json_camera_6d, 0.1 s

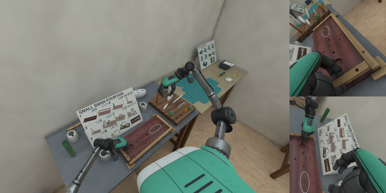R 134 -12 865, -4 74 67, -100 0 -6, 31, tips 15 23 125, 23 69 125, 6 70 125, -10 40 66, -22 39 60. L -144 354 906, -2 74 68, -75 43 -50, 13, tips 16 -31 125, 24 -59 126, 6 -59 125, -10 -43 56, -21 -40 52. Base. Camera 889, 4 -74 -67
{"right": {"position": [0.134, -0.012, 0.865], "rotation": [0.044, 0.671, -0.740, -0.998, 0.002, -0.058], "gripper": 0.031, "thumb": [0.015, 0.023, 0.125], "index": [0.023, 0.069, 0.125], "middle": [0.006, 0.070, 0.125], "ring": [-0.010, 0.040, 0.066], "little": [-0.022, 0.039, 0.060]}, "left": {"position": [-0.144, 0.354, 0.906], "rotation": [0.656, 0.521, -0.545, -0.754, 0.430, -0.497], "gripper": 0.013, "thumb": [0.016, -0.031, 0.125], "index": [0.024, -0.059, 0.126], "middle": [0.006, -0.059, 0.125], "ring": [-0.010, -0.043, 0.056], "little": [-0.021, -0.040, 0.052]}, "base": [0.000, 0.000, 0.000]}

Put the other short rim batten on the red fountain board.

{"right": {"position": [0.134, -0.012, 0.865], "rotation": [0.044, 0.671, -0.740, -0.998, 0.003, -0.057], "gripper": 0.031, "thumb": [0.015, 0.023, 0.125], "index": [0.023, 0.069, 0.125], "middle": [0.006, 0.070, 0.125], "ring": [-0.010, 0.040, 0.066], "little": [-0.021, 0.039, 0.060]}, "left": {"position": [-0.144, 0.357, 0.909], "rotation": [0.656, 0.522, -0.545, -0.754, 0.430, -0.496], "gripper": 0.000, "thumb": [0.017, -0.045, 0.121], "index": [0.023, -0.052, 0.124], "middle": [0.006, -0.052, 0.122], "ring": [-0.010, -0.042, 0.056], "little": [-0.021, -0.040, 0.053]}, "base": [0.000, 0.000, 0.000]}
